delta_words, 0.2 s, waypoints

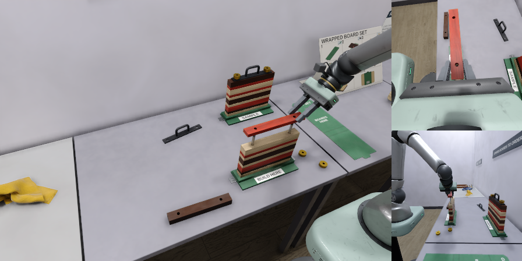R 327 535 654, -65 71 -27, -38 0 92, 29. Camera 777, 0 68 74, 100 1 0

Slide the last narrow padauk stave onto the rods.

R down 1 tipaway 1 ccw 1 close 28
